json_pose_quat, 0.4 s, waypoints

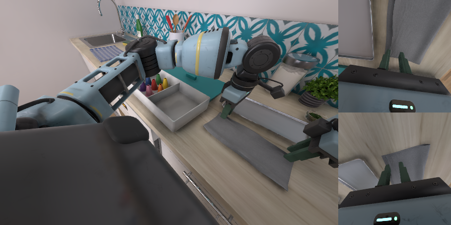R 541 -59 939, 0 15 -99, -100 0 0, 24. L 544 144 939, 0 1 -100, -100 1 0, 24. Base. Head 49 46. Camera 188 61 1245, 45 53 -72, 76 -65 0
{"right": {"position": [0.541, -0.059, 0.939], "rotation": [0.055, -0.704, 0.706, 0.055], "gripper": 0.024}, "left": {"position": [0.544, 0.144, 0.939], "rotation": [0.001, -0.702, 0.712, 0.003], "gripper": 0.024}, "base": [0.000, 0.000, 0.000], "head": [0.862, 0.798]}

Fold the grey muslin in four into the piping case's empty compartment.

{"right": {"position": [0.507, -0.083, 1.009], "rotation": [0.053, -0.700, 0.710, 0.054]}, "left": {"position": [0.533, 0.147, 0.989], "rotation": [0.000, -0.767, 0.641, 0.003]}}
